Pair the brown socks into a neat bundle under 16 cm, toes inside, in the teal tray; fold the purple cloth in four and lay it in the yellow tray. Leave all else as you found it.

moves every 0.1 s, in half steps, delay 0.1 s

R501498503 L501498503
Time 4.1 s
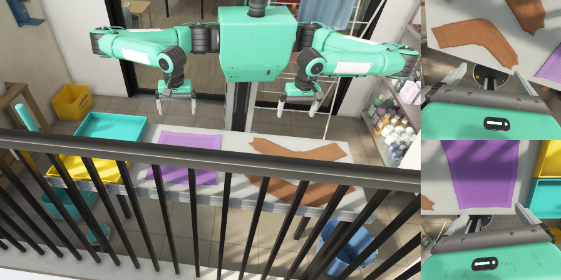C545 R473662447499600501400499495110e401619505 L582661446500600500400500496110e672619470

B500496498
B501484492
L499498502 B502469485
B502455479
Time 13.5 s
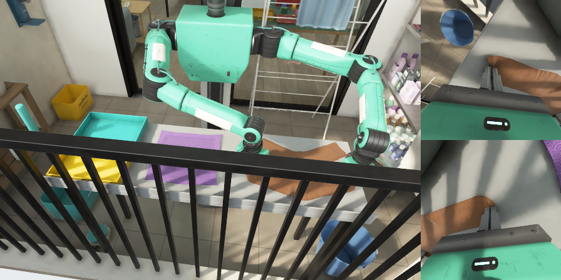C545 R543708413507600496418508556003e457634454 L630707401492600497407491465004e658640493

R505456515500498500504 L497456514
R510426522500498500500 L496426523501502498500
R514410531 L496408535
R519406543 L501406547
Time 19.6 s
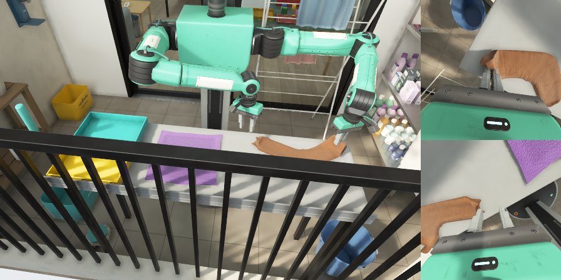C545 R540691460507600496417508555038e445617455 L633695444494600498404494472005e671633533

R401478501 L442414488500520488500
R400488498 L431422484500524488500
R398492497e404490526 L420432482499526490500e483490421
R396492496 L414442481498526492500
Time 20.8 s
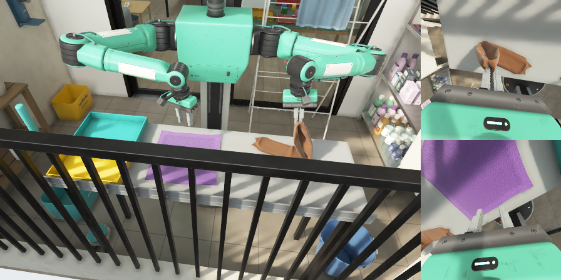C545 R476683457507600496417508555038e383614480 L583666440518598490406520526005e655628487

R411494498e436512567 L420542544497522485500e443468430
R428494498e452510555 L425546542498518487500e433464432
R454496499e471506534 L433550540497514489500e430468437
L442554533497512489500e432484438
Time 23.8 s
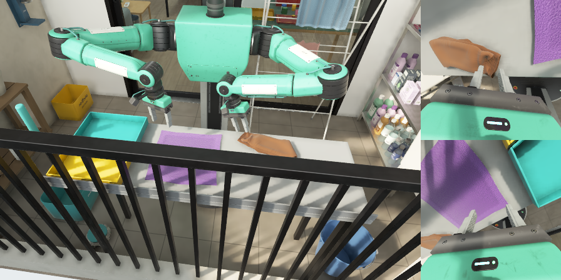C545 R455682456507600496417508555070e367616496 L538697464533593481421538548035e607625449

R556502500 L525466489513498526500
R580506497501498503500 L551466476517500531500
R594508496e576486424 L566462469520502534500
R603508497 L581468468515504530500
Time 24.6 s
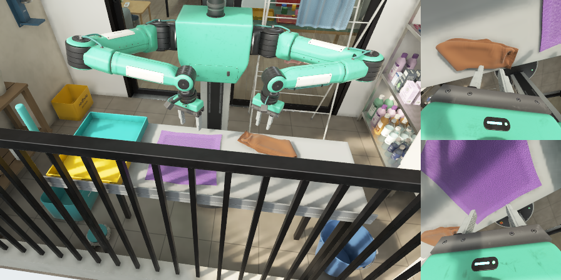C545 R487685454504600497416505554070e394614471 L560684455496600500417497555035e651628482

R599508497500498500500e600502454 L596498474499514506500
R600508498502498501500e602504459 L596498474499516506500
R596510497 L593498475499514506500
R573506498500500500500 L568498482500510504500
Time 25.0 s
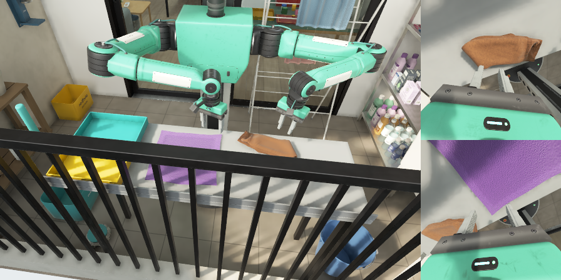C545 R509687453503600498415504553070e416614461 L581684449490600501424492564035e663630502

R544502500 L537498491499506502500
R530500501e517504494 L514496496e501522505
R528502500e536502493 Le500524496
R532502500e539504492
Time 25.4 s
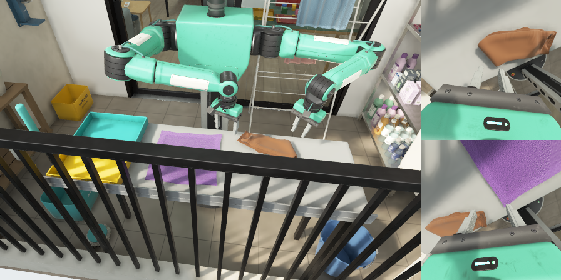C545 R521689453503600498415503553070e428615458 L591684446488599501427491568035e666633509

R532502500500498500500
R520502502
R505498503500500500500
hold
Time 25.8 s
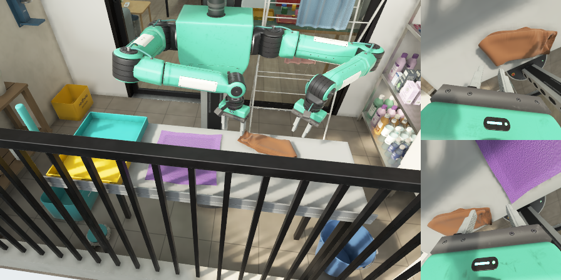C545 R527689452503600499415503552070e434616456 L591684446488599501427491568035e666635509

hold
hold
hold
R497498501
R495498501 L496498502
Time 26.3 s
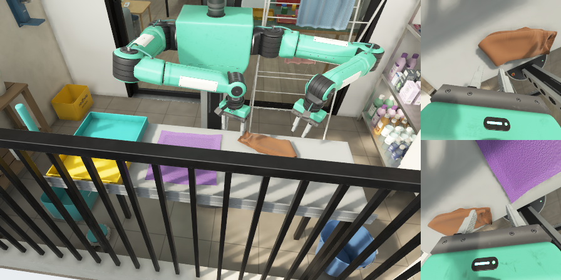C545 R527689452503600499415503552070e435616456 L591684446488599501427491568035e666635509

hold
hold
hold
R518500501500498500500 L517498498501488498500
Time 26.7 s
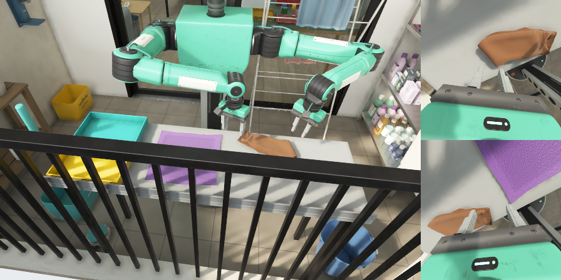C545 R527689452503600499415503552070e434616456 L591684446488599501427491568035e666635509

R539504500500496500500 L539496492500476496500
R563506499501494503500 L561496486501462494500
R577506498501492503500 L573496482502452492500
R586508499499492502500 L580494477502446492500
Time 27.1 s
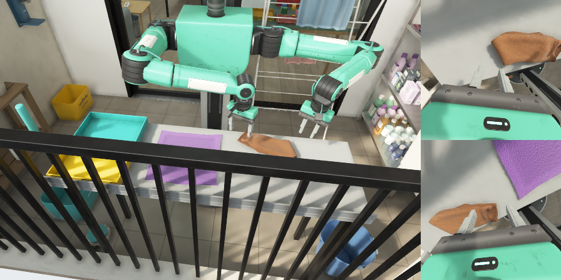C545 R537690452501600499413501549070e442617455 L600684443491600500414493551035e667634513

R587508497500492500500 L582494478502444492500
R587508497500492500500 L581494480502444492500
R582508498500492500500 L578494480502448492500
R567506499500494500500 L565494484501458494500
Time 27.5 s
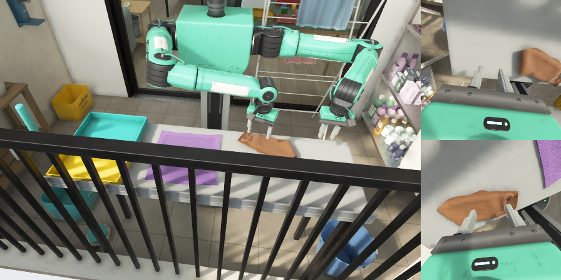C545 R556692451500600500410500544070e461621456 L618684438497600499401497512035e668634518

R549502498500496500500 L547494490501468494500
R525500501 L524496495500482496500
R506498501498498499500
hold
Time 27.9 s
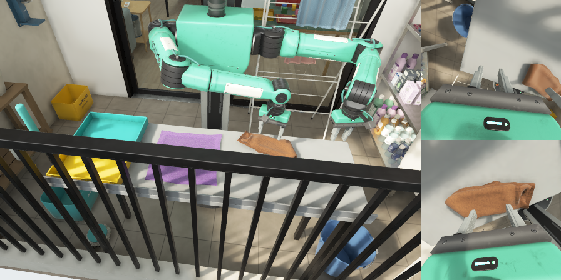C545 R565693450500600500409500542070e473623458 L627683436500600500400500493035e668634519

hold
R499520502 L498498503500500500500
R500540500
R500546500 L499498502
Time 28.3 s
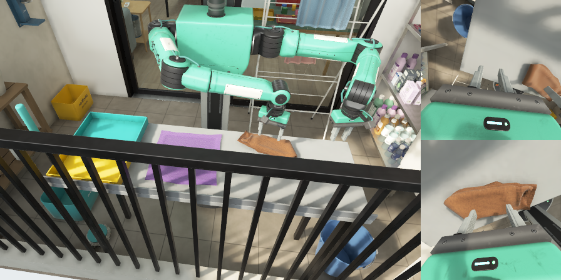C545 R565696450500600500409500541070e473624458 L627683436500600500400500493035e668634519

R500540500
R499536502
R499528502
R497514501
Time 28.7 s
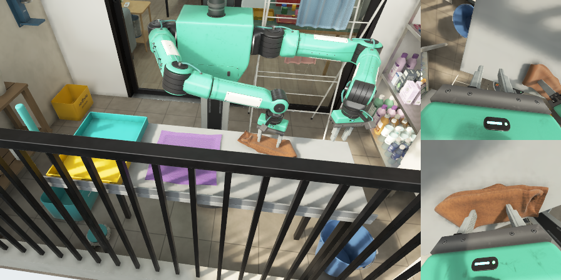C545 R565705450500600500409500541070e474629458 L627683436500600500400500493035e668634519

R497504501
hold
hold
R498504503500500500494
hold
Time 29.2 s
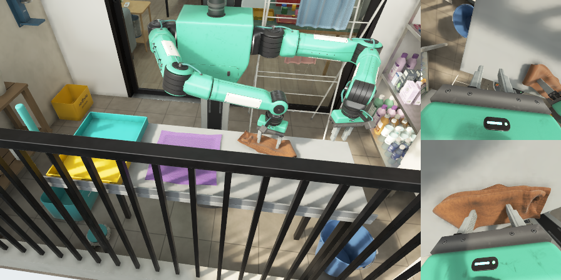C545 R565706450500600500409500541070e474630458 L627683436500600500400500493035e668634519

R497504501500500500494
hold
R497504501500502500494
R496502502
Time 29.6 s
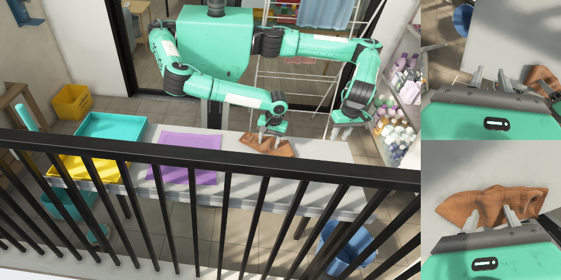C545 R565706450500600500409500541059e474630458 L627683436500600500400500493035e668634519

R496502502500500500494
R497504501
R497504501500500500494
hold
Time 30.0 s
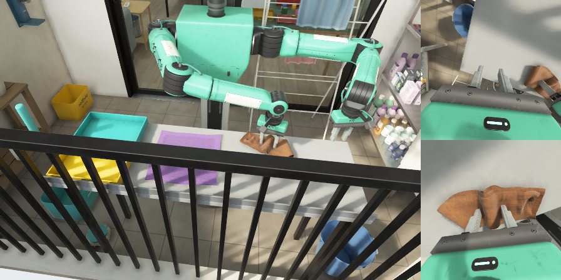C545 R565706450500600500409500541047e474630458 L627683436500600500400500493035e668634519

R497504501500500500494
hold
R497502501500500500494
R496502502
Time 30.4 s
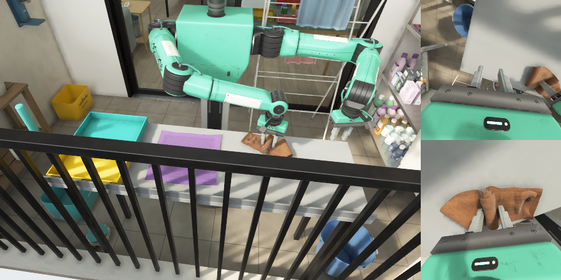C545 R565706450500600500409500542036e474630458 L627683436500600500400500493035e668634519

R497502505500498500494
hold
R498502503499500502494
hold
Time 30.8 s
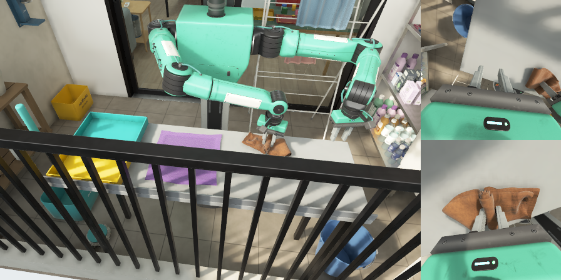C545 R565706450500600500409500541025e474630458 L627683436500600500400500493035e668634519

R498502503500500500494
hold
R497504501500500500494
R497504498
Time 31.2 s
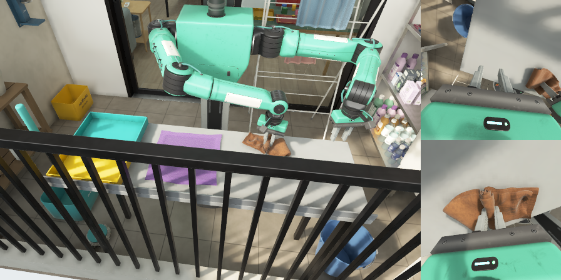C545 R565706450500600500409500541016e474630458 L627683436500600500400500493035e668634519

R497504498501500498500
hold
R496504500500500500496
R497504501499500502504
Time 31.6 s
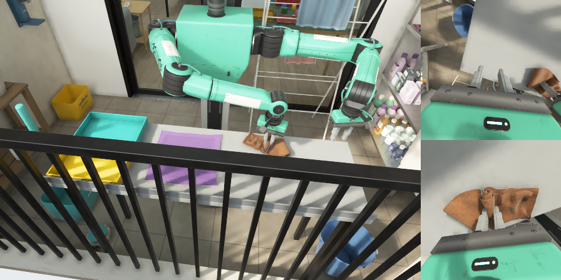C545 R565706450501600500409501541013e474630458 L627683436500600500400500493035e668634519

hold
hold
R496482500 L495496501500488500500
R495454501 L489494503500476500500
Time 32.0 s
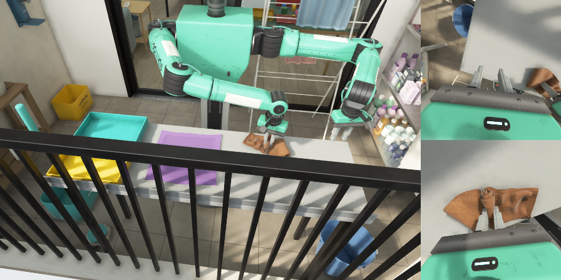C545 R565706450500600500409500541013e474630458 L627683436500600500400500493035e668634519

R495424501 L486494504500472500500
R491406504499498497500 L483492506500470500500
R471404506498492492500 L474492508500468500500
R448414510496488486500e420454491 L462494510500466500500
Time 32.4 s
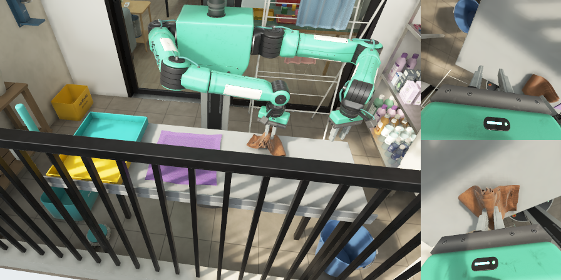C545 R564692449501600500409501541013e472622458 L625682436500600500404500474035e668634518

R428424509497484482500e395462490 L439498518500464500500
R418436511497484482500 L419498525498464499500
R410452513497486485500 L407500530500466500500
R405468513498488487500 L401502531500468500500e487498454
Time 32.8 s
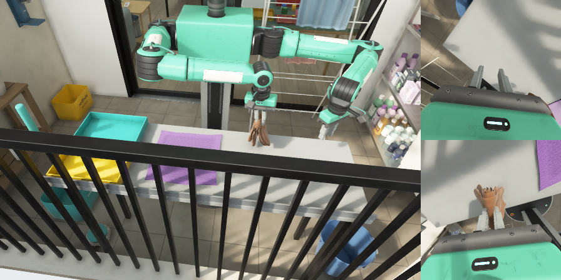C545 R551676451513599497406513531013e451614456 L613682439500600500414500450035e667635515

R399482511499490490500 L397502531500468500500e483496444
R396490512498494492500 L396500533500468500500
R395496514498496492500 L396502533500468500500
R395496514498496492500 L398502534499468502500
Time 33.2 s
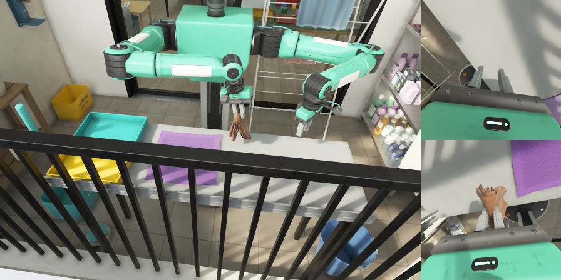C545 R530671453521598497405522525013e425614458 L592683446501600500428500431035e664635504

R396498512499496495500 L397502531499468502500
R396498512499496495500e390512547 L397502531500468500500e453500418
R396498512499496495500e392514556 L397504531500468500500e442500416
R394496513497496494500e391520565 L395506530499466502500e437502413
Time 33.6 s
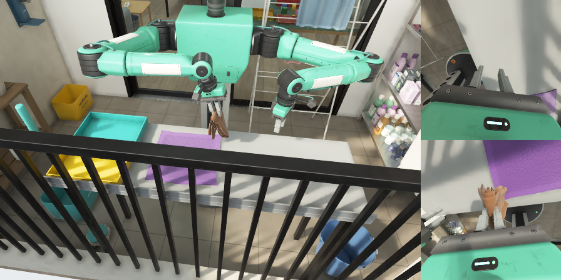C545 R508671455526596496406527522013e401617466 L570684452501600500446500416035e655635488

R395496514498496492500e393522574 L395510527498466503500
R398496513498496492500 L397512524496466502500
R396496512499496495500 L396516521497466501500
R396496512499496495500 L397518519496466500500
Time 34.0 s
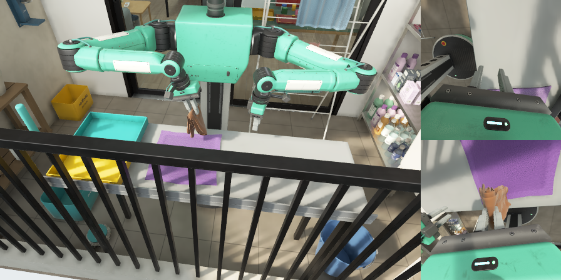C545 R486671458532595495407532519013e378621482 L548686458500600498468498405035e640636470

R396496512498496492500 L398522517495466501500
R398496513497494494500e428520606 L399522516494466503500e394512439
R398498513499496495500e437518607 L401522515495466501500
R399496511499496495500e446518607 L404522514495468501500
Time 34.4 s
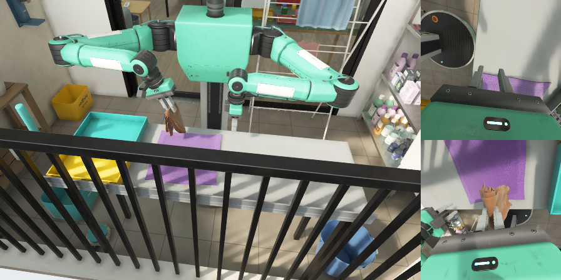C545 R464670460537593495409537515013e360627504 L526691461500600495492495400035e618639454

R399496511497496494500e454520608 L421518513495474501500
R403494512497496494500e466518600 L441514510495480501500
R420496512499496495500e476512583 L469506505496488502500
R439498509e484508560
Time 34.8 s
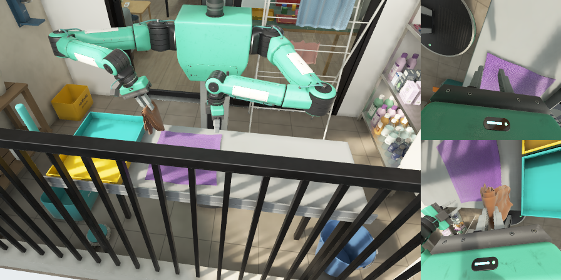C545 R442670462542591494410542512013e350630527 L509695463502600492512491401035e598642446

R467496504498498499500e494502531
hold
hold
hold
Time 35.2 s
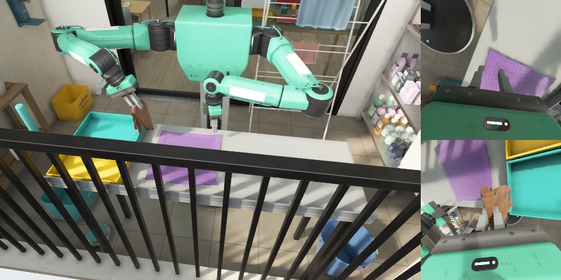C545 R433669463543590494411544511013e348631535 L508695464501600491514491401035e597642445

hold
hold
R503498502 L503498502
R506498501 L506498501
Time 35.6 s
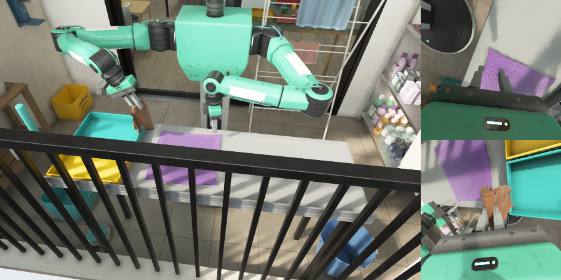C545 R433669463543590494411544511013e348631535 L507695464501600491514491401035e597642445

hold
hold
hold
hold
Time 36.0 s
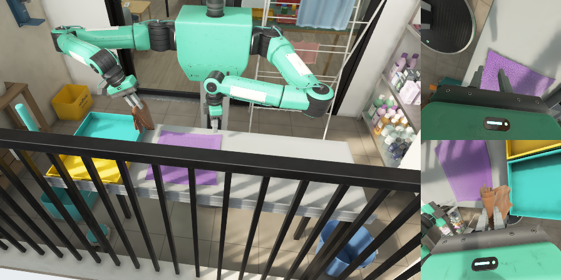C545 R434669463543590494411544511013e348631535 L508695463501600491514491401035e598642446

hold
hold
hold
hold
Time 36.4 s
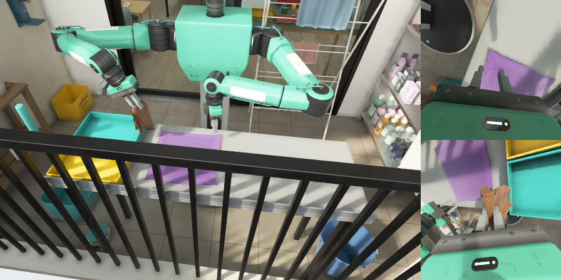C545 R433669463543590494411544511013e348631535 L508695464501600491514491401035e598642446

hold
R483512502
R462530501
R438546504501500498500 L501500503
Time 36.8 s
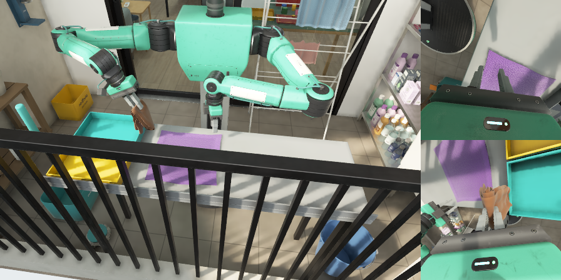C545 R432670463543590494411544511013e348631536 L508695463501600491514491401035e598642446

R424558505
R416562505
R415562507
R416562510
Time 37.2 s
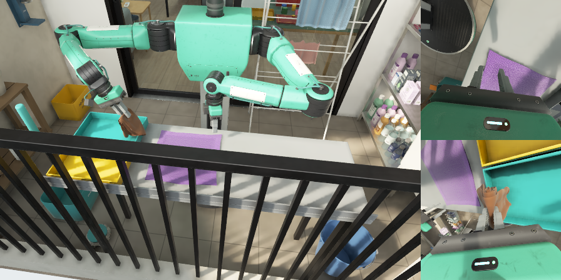C545 R416682463544590495411544511013e347634547 L508695464501600491514491401035e598642446

R418558511
R425550510
R438540508
R449532508
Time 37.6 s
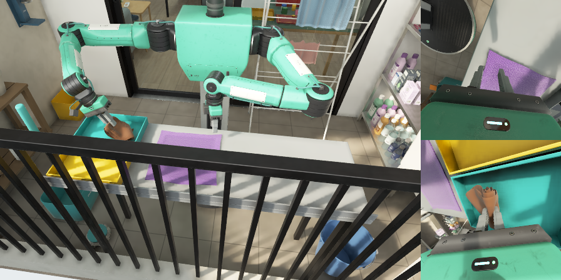C545 R399695465544590495411544511013e346635556 L508695464501600491514491401035e598642446

R459522507
R476512505
hold
hold
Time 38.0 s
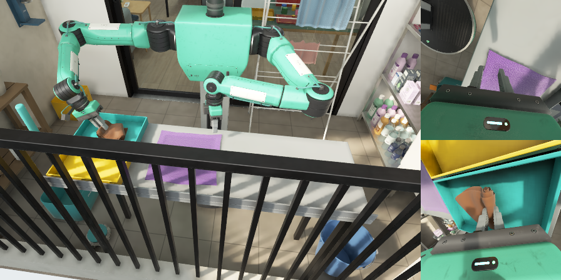C545 R390701467544590495411544511013e346635559 L508695464501600491514491401035e598642446

hold
R501494503497500501522
R499492502 L502498501501500498500
R494490503499500502500
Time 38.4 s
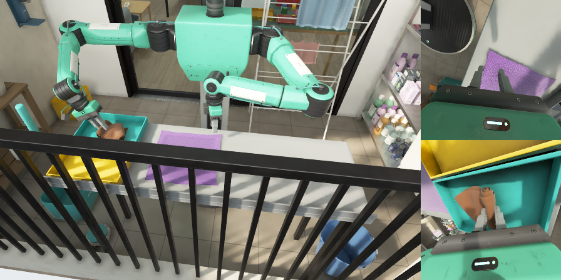C545 R389701467544590494411544511028e347635560 L508695464501600491514491401035e598642446

R487490502501500505500
R482486503501500510500
R479482504501500514500
R478470506502500520500
